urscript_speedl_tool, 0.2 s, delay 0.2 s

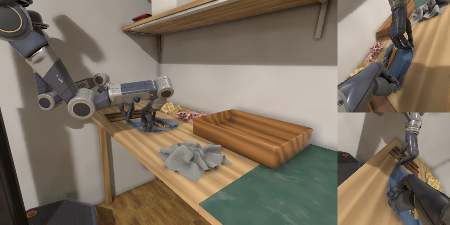R -98 294 787, -2 100 3, -56 -4 83, 7, tips 14 35 125, 21 55 126, 4 58 126, -12 59 121, -28 61 109. L -215 285 912, 5 100 0, -100 5 1, 0, tips 13 -48 122, 22 -48 125, 3 -46 125, -13 -47 122, -28 -49 109. Base. Camera 1070, 0 27 96, 100 -1 0

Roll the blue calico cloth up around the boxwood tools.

speedl(in_tool([0.000, 0.000, 0.000, -0.02, 0.00, 0.00]), a=5) # right
rq_move(255) # right
set_thumb([-0.002, 0.011, 0.000]) # right
set_index([0.000, -0.005, -0.002]) # right
set_middle([0.000, -0.018, -0.002]) # right
set_ring([0.000, -0.016, 0.000]) # right
set_little([0.000, -0.016, 0.000]) # right
speedl(in_tool([0.000, 0.000, 0.000, 0.00, 0.00, 0.00]), a=5) # left
rq_move(255) # left
set_thumb([0.000, 0.000, 0.000]) # left
set_index([0.000, 0.000, 0.000]) # left
set_middle([0.000, 0.000, 0.000]) # left
set_ring([0.000, 0.000, 0.000]) # left
set_little([0.000, 0.000, 0.000]) # left
set_base([0.000, 0.000, 0.00])
